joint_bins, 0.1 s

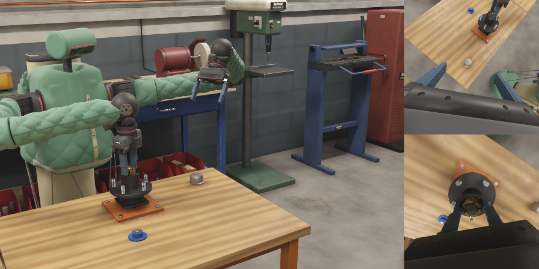R joints 95 34 -83 103 -84 99 -145, 753 -63 962, 0 0 -100, -56 83 0, 50. L joints 105 71 -77 116 -64 77 -18, 667 314 1124, 24 -53 -81, -92 -40 -1, 110. Torso joints 499. Base. Camera 2041 -669 1515, -78 55 -30, 58 82 -2

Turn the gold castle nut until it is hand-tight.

128 128 128 128 128 128 128 116 128 128 128 128 128 128 128 255 128 128 128 128
